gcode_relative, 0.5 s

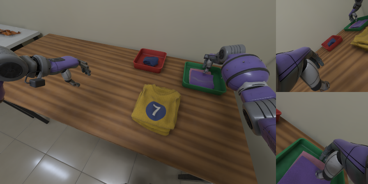R 700 -423 67, 9 -4 -99, 94 -32 10, 33, tips 15 23 124, 21 70 125, 4 71 125, -13 71 121. L 503 240 178, 19 -12 -97, -84 49 -23, 49, tips 15 -15 124, 21 -79 125, 3 -80 126, -13 -80 122. Base. Head 0 52. Camera 169 0 505, 62 0 -78, 0 -100 0

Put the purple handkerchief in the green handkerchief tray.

T1 G91 G1 X0.2 Y-0.2 Z-26.4 A0.0 B0.0 C0.0 S26.7
T1 M100 (thumb) 0.2 0.8 0.0
T1 M100 (index) -0.1 -2.5 0.0
T1 M100 (middle) 0.0 1.1 1.0
T1 M100 (ring) 0.0 -1.0 0.0
T2 G91 G1 X0.0 Y0.0 Z0.0 A0.0 B0.0 C0.0 S49.4
